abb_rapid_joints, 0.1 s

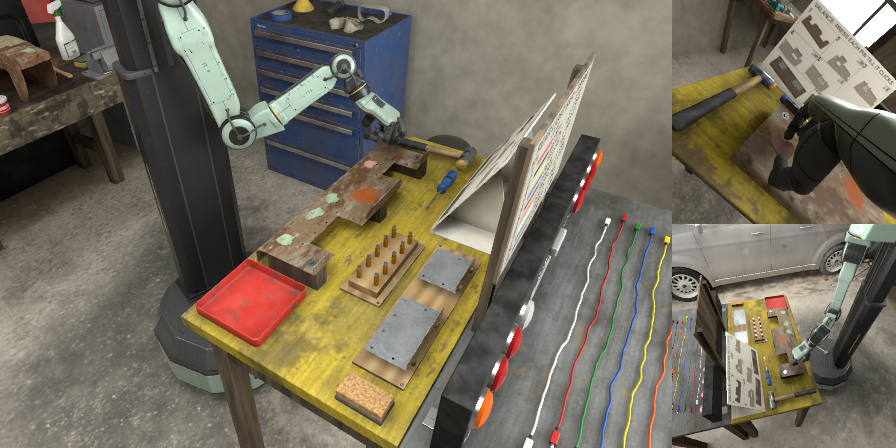R joints -71 8 113 -23 -90 34, 311 462 891, 0 0 -100, 86 50 0, 18, tips 23 30 129, 23 81 131, 8 53 76, -14 51 68. Torso joints 665. Base. Camera 1271 -412 1628, -63 46 -63, 59 80 -1
MoveAbsJ [-70.7,7.7,112.6,-23.0,-90.4,34.1], vmax, fine, tool0;
g_MoveTo 17.6;
Set_thumb [22.9,30.2,129.0];
Set_index [23.3,80.7,130.9];
Set_middle [8.0,53.1,76.3];
Set_ring [-13.6,50.6,68.2];
Set_torso [665.0];
Set_base [0.0,0.0,0.0];

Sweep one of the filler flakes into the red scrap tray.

MoveAbsJ [-70.4,7.9,112.5,-22.8,-90.5,33.8], vmax, fine, tool0;
g_MoveTo 2.8;
Set_thumb [22.7,34.7,126.8];
Set_index [24.2,74.5,128.6];
Set_middle [8.1,53.2,76.2];
Set_ring [-13.6,50.7,67.9];
Set_base [0.1,0.0,0.0];
